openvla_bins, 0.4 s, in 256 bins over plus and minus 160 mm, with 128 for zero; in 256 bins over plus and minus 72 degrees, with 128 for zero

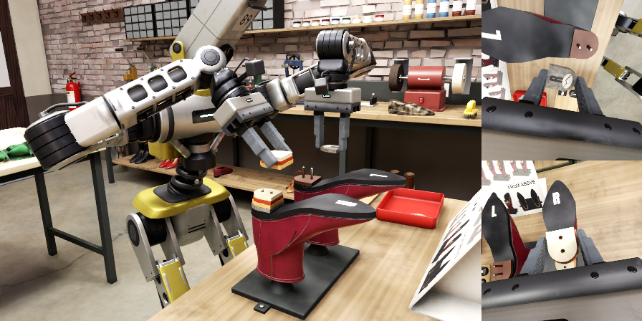R 64 -9 710, 60 79 -16, -54 24 -81, 48. L 199 -37 887, 3 97 26, -76 -14 63, 45. Base. Camera 462, -4 -96 -26

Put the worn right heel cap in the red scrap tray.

166 124 206 128 131 129 81 190 146 193 128 134 129 72 128 128 128
